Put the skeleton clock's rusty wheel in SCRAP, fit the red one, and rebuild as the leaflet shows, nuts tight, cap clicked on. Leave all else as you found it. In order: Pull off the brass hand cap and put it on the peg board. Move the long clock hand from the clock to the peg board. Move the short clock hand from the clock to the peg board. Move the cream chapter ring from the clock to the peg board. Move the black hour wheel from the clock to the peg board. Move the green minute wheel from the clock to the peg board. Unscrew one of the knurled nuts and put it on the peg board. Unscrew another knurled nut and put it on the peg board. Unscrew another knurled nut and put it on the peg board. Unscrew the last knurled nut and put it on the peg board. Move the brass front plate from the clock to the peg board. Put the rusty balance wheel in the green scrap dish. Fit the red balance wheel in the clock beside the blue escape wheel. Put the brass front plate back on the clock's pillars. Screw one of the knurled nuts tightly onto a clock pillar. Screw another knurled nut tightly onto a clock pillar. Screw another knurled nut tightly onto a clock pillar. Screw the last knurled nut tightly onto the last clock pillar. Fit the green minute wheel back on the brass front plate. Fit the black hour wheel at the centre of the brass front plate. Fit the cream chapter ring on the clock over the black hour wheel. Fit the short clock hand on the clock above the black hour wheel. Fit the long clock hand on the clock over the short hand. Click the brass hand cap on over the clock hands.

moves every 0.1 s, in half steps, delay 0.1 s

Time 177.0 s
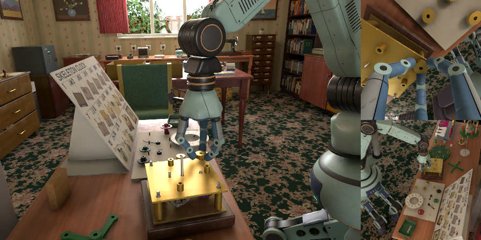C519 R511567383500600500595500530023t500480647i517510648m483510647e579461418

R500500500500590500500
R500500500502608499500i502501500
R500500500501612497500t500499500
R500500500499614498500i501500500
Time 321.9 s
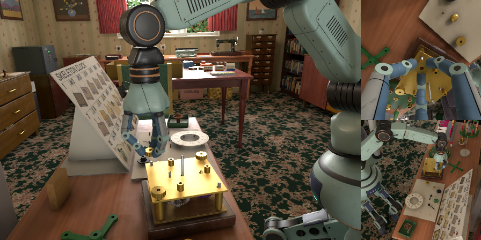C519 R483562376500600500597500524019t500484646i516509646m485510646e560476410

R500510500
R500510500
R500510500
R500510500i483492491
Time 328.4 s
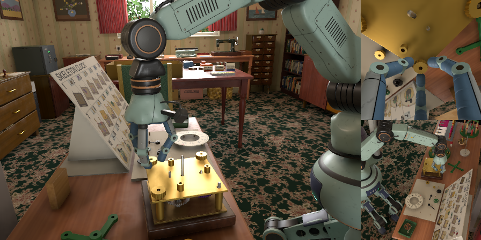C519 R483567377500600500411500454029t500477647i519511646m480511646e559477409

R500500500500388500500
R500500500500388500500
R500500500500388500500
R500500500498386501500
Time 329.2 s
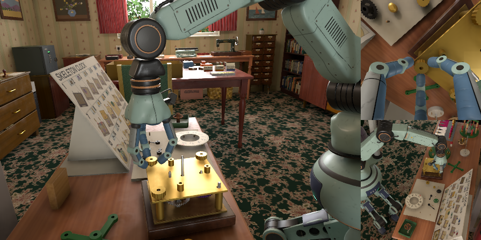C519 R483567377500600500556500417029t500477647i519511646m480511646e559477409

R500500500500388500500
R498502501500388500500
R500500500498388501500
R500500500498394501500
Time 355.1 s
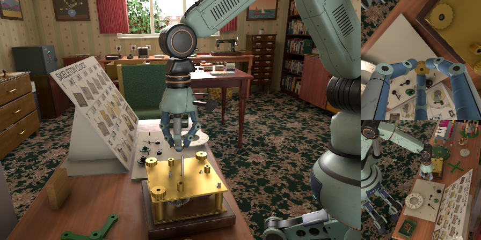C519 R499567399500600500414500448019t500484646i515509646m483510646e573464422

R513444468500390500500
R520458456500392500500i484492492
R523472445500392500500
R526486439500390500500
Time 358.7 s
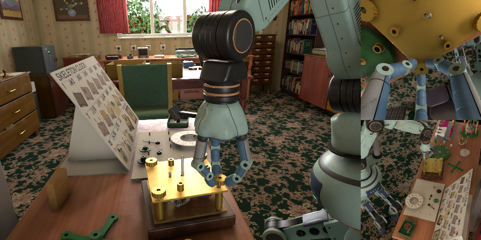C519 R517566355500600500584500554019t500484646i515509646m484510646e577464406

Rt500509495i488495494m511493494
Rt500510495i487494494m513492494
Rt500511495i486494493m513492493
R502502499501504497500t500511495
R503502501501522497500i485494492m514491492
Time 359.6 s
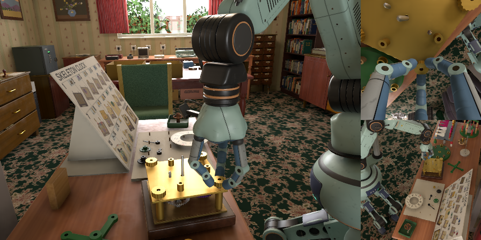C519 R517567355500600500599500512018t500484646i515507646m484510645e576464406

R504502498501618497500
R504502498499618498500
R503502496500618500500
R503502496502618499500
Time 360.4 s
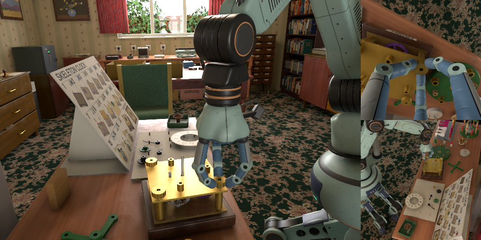C519 R518567355500600501494501400018t500484646i515508646m484509645e576464406

R498502496500620500500
R499502498500620500500
R499502498500620500500
R497502499500622500500
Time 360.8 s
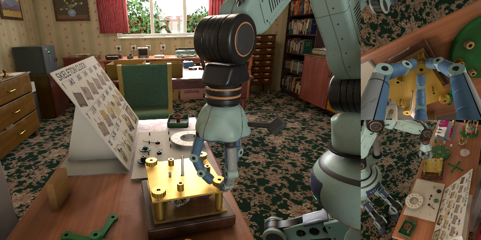C519 R518567355500600500419500441018t500484646i515508646m484509645e576464406

R497502499500620500500
R498502501500618500500
R498502501500618500500
R498502501500618500500
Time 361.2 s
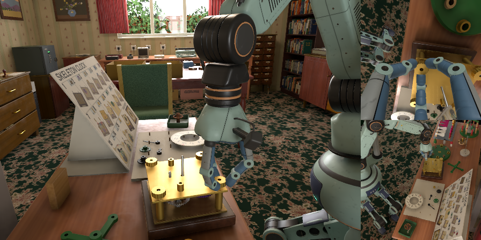C519 R518567354500600500403500526018t500484646i515508646m484510645e576464406

R499502503500618500500
R499502503502618499500
R499502503502622499500
R500502504500620500500
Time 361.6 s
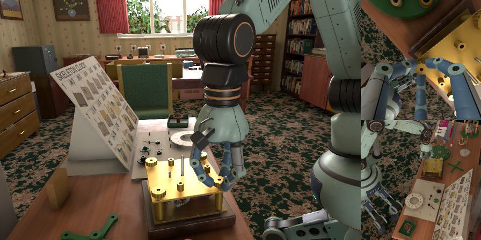C519 R518567354500600500458500591018t500484646i515508646m484510645e576464406

R502502504500620500500
R502502504502620499500
R504502503501612497500
R504502503500570500500
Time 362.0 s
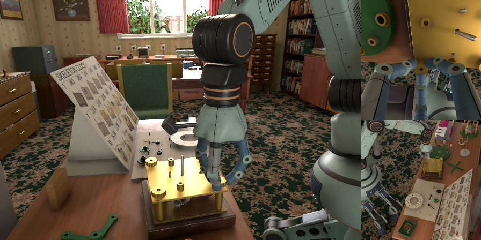C519 R518567354500600500543500590018t500484646i515508646m484510645e576464406

R504502503500526500500
hold
hold
R504500500502498499500t500507497i491498496m507495496
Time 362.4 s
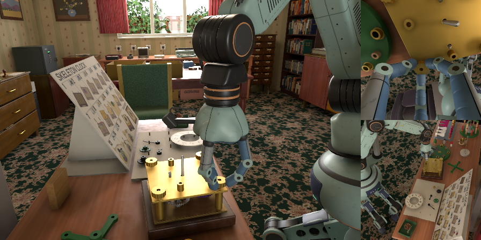C519 R517567355500600500561500579018t500484646i515508646m484509645e576464406

R504498500502496499500t500499500i499500500m501500500
R503498501499494498500t500498500i502501500m498501500
R503500501499484498500t500496500i503502500m496502500
R503500501500448500500t500494499i504504499m495503500
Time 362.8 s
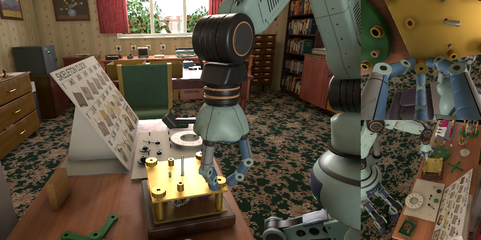C519 R518567355500600500558500582023t500481647i517508647m483510645e576464406

R502500499500410500500t500494500i504504500
R500500500500392500500t500497500m499501501
R498500501498388501500m500500501
R500500500498386501500
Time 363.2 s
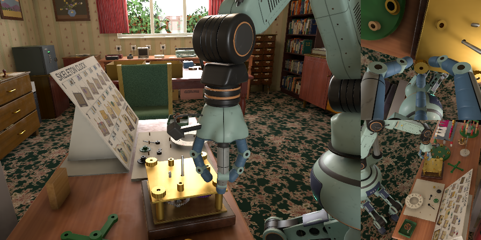C519 R518567355500600500495500600033t500475646i521512646m479512646e576464406

R500500500500388500500
R500500500500386500500
R500500500498388501500
R500500500498386501500
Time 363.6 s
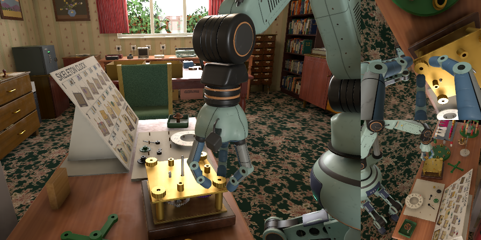C519 R518567355500600500422500563033t500475646i521512646m479512646e576464406

R500500500500388500500
R500500500500388500500
R500500500500388500500
R500500500500388500500
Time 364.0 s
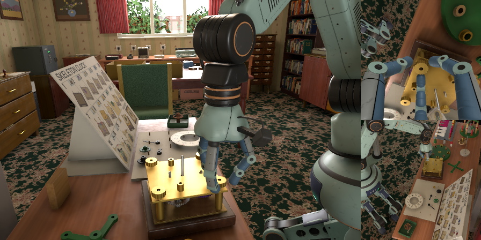C519 R518567355500600500401500484033t500475646i521512646m479512646e576464406

R499500498500386500500
R500500500500386500500
R500500500498386501500
R500500500498388501500
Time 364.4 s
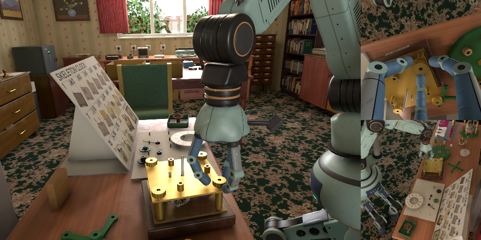C519 R518567355500600500447500415033t500475646i521512646m479512646e576464406

R500500500500388500500
R500500500500386500500
R500500500500388500500
R500500500500388500500
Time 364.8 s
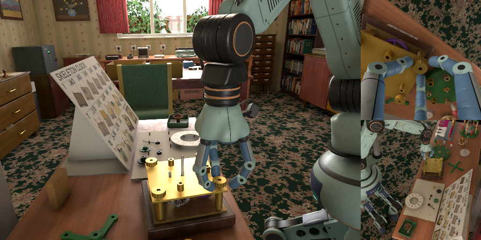C519 R518567355500600500528500404033t500475646i521512646m479512646e576464406

R500500500500388500500
R500500500498388501500
R500500500498388501500
R500500500500388500500
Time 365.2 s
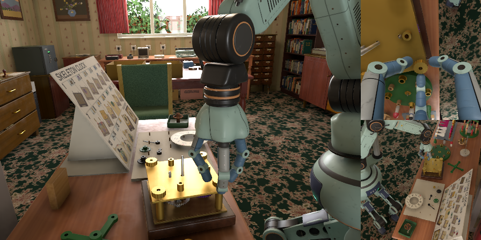C519 R518567355500600500590500456033t500475646i521512646m479512646e576464406

R500500500500388500500
R500500500498386501500
R500500500498396501500
R500500500500434500500
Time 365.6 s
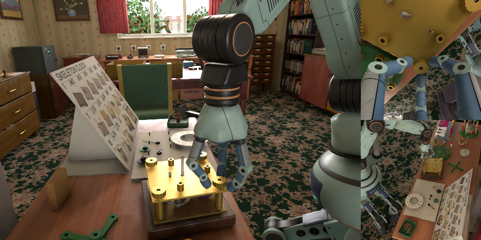C519 R518567355501600500593500537033t500475646i521512646m479512646e576464406

R500500500
hold
hold
R500500500498504501500t500504500i496498500m504498500
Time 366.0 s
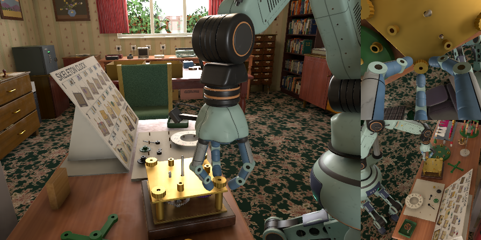C519 R518567355501600500584499555033t500475646i521512646m479512646e576464406

R500500500498514501500
R500500500500552500500t500504500i496498500m504498500
R500500500500592500500t500504500i496498500m504497500
R500500500500608500500t500504500i496498500m504497500
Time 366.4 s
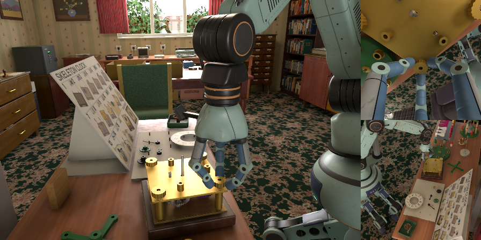C519 R518567355500600500595500530024t500480646i518510646m483510647e576464406

R500500500502612499500t500499500i496498500m504497500
R500502500502614499500t500502499i498498499m503499499
R500502500500614500500t500507497i493496496m508496496
R501500502500614500500t500511495i488493493m512493493
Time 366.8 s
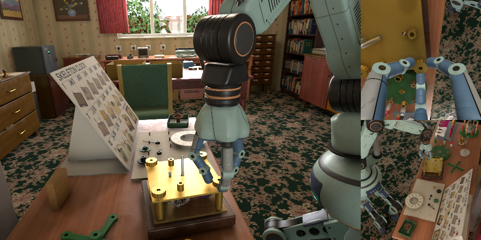C519 R518567354500600500586500450021t500480647i516509647m485509647e576464406

R501500502499614498500t500512495i486493493m513492492
R500500500499612498500
R500500500502614499500
R500500500502612499500
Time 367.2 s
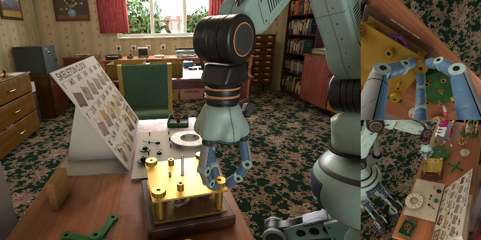C519 R518567355500600500519500402019t500482646i515509646m485509646e576464406

R500500500500612500500
R500500500500614500500
R502500499499614498500
R502500499499612498500
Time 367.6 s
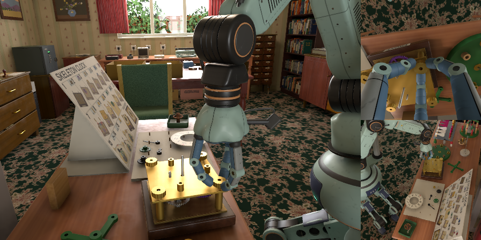C519 R518567355500600500439500421019t500482646i515509646m485509646e576464406

R500500500500612500500
R500500500500614500500
R500500500500612500500
R500500500500612500500
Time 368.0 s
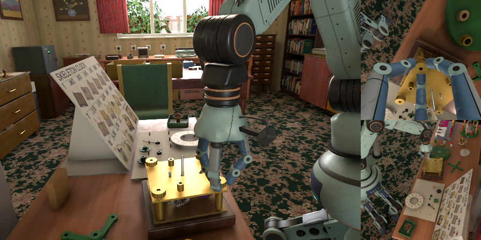C519 R518567355500600500400500493019t500482646i515509646m485509646e576464406

R500500500500612500500
R500500500500612500500
R500500500499614498500
R500500500499614498500
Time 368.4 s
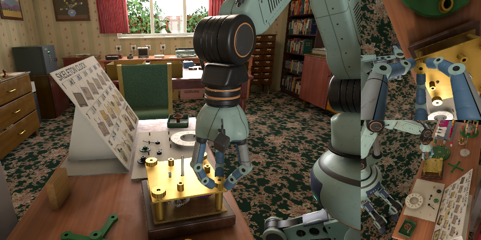C519 R518567355500600500428500570019t500482646i515509646m485509646e576464406

R500500500500614500500
R502500499500614500500
R500500500500614500500
R500500500502614499500
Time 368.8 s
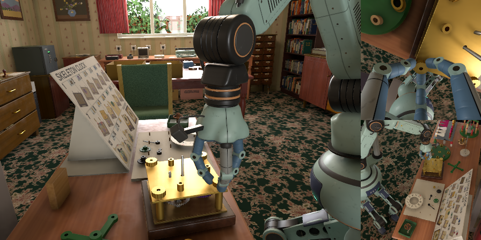C519 R518568355500600500505500600019t500482646i515509646m485509646e576464406

R500500500502604499500
R500500500500564500500
R500500500500524500500
Rt500510496i486494493m512491493
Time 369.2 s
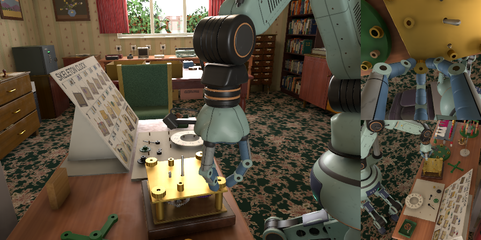C519 R518568355500600500561500579019t500482646i515508646m485509646e576464406

hold
Rt500507497i490496495m509493495
R500500500500498500500t500503499i497498499m504498499
R500498500500496500500t500499500i501500500m500501500
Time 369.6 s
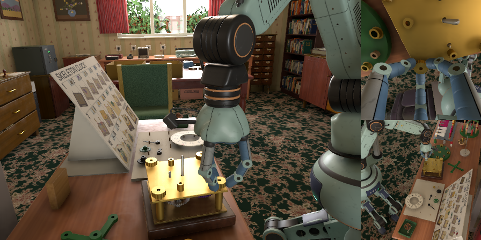C519 R518568355500600500561500579020t500482646i515509646m485508646e576464406

R500498500500494500500t500497500i503501500m498502500
R500500500500484500500t500497500i503501500m497502500
R500500500500448500500
R500500500500410500500i502501500
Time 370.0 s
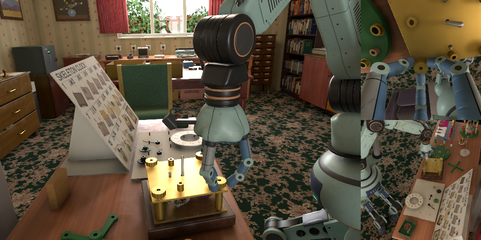C519 R518567355500600500551500586026t500478647i518510646m482510647e576464406

R500500500498392501500m499501500
R500500500498386501500t500499500m499501500
R500500500500388500500
R500500500500386500500
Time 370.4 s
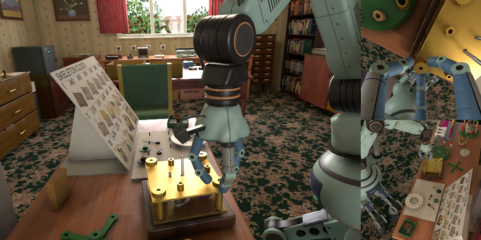C519 R518567355500600500475500597029t500477647i520511646m481511647e576464406

R500500500500386500500m499500500
R500500500500390500500
R500500500500388500500
R500500500498386501500
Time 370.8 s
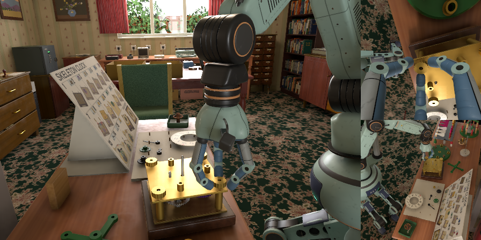C519 R518567355500600500411500546030t500477647i520511646m480511647e576464406

R500500500498386501500
R500500500500388500500
R500500500501388502500
R500500500500388500500
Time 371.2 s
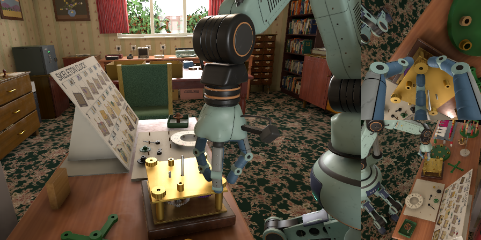C519 R518567355500600500407500463030t500477647i520511646m480511647e576464406

R500500500500388500500
R500500500500388500500
R500500500500388500500
R500500500500386500500
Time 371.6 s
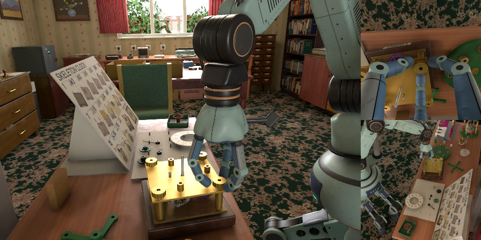C519 R518567355500600500465500406030t500477647i520511646m480511647e576464406

R500500500498386501500
R500500500498388501500
R500500500501386502500
R500500500501386502500
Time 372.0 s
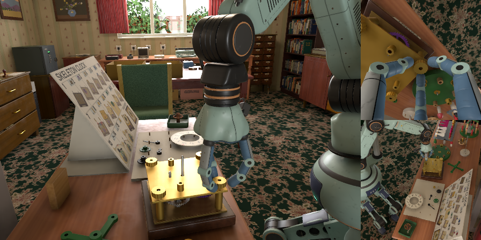C519 R518567355500600500547500412030t500477647i520511646m480511647e576464406

R500500500500388500500
R500500500500388500500
R500500500498386501500
R500500500498388501500
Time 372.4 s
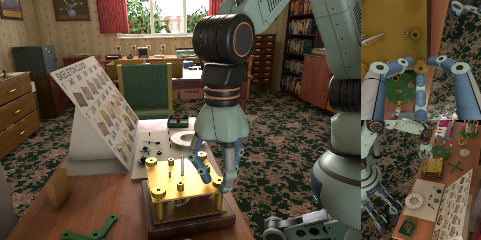C519 R518567355500600500597500476030t500477647i520511646m480511647e576464406

R500500500500386500500
R500500500501394502500
R500500500500436500500
R500500500500476500500
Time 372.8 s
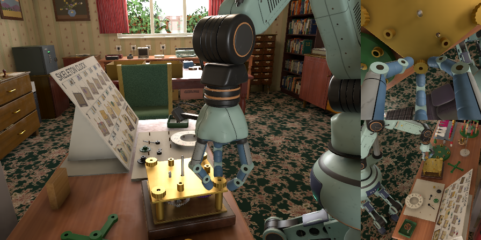C519 R518567355500600500586500551030t500477647i520511646m480511647e576464406

hold
hold
R500500500498504501500t500505500i496498500m505497500
R500500500498514501500
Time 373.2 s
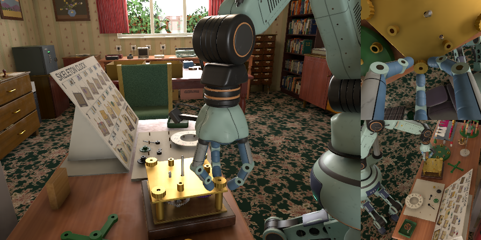C519 R518567355500600500584500555030t500477647i520511646m480511647e576464406

R500500500500552500500t500505500i496498500m505497500
R502502499502592499500t500505500i496498500
R502502499500610500500t500503498i496498498m505497497
R500502500499614498500t500507496i491496495m510494494
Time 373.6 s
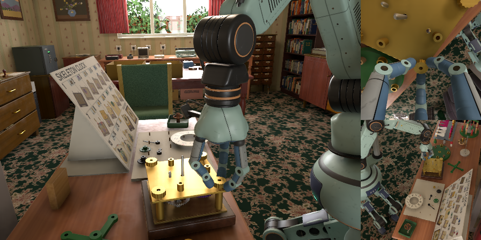C519 R518567355500600500599500510021t500482647i517509647m484510647e576464406

R500502500499612498500t500511494i486493492m514491492
R500500500502614499500
R500498500502612499500
R500500500499614498500
